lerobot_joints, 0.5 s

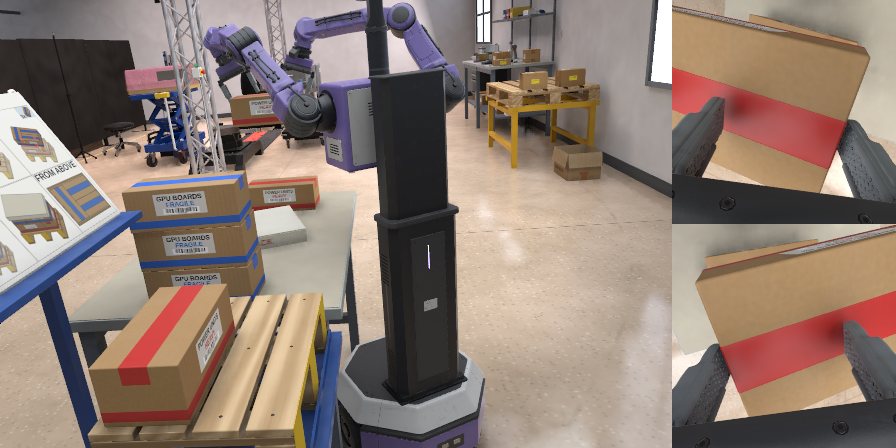R joints 149 -5 55 72 2 -78 102, 479 126 428, 16 30 -94, 43 84 33, 94. L joints 143 19 15 54 38 -126 19, 560 287 430, -17 -30 -94, 42 84 -34, 94. Torso joints 714. Base. Camera -1357 760 565, 88 -36 -32, -41 -91 -9
{"right_j1.pos": 148.6, "right_j2.pos": -4.7, "right_j3.pos": 54.8, "right_j4.pos": 72.1, "right_j5.pos": 2.4, "right_j6.pos": -78.0, "right_j7.pos": 101.7, "right_grip.pos": 100, "left_j1.pos": 143.2, "left_j2.pos": 19.3, "left_j3.pos": 14.6, "left_j4.pos": 54.4, "left_j5.pos": 37.8, "left_j6.pos": -125.8, "left_j7.pos": 19.4, "left_grip.pos": 100, "t1.pos": 713.9, "forward.pos": 0.0, "left.pos": 0.0, "turn_left.pos": 0.0}

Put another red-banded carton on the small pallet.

{"right_j1.pos": 149.7, "right_j2.pos": -4.0, "right_j3.pos": 55.3, "right_j4.pos": 73.7, "right_j5.pos": 1.3, "right_j6.pos": -73.4, "right_j7.pos": 101.4, "right_grip.pos": 100, "left_j1.pos": 145.2, "left_j2.pos": 20.3, "left_j3.pos": 15.5, "left_j4.pos": 57.5, "left_j5.pos": 39.4, "left_j6.pos": -125.2, "left_j7.pos": 19.5, "left_grip.pos": 100, "t1.pos": 714.6, "forward.pos": -12.0, "left.pos": -0.1, "turn_left.pos": 1.0}
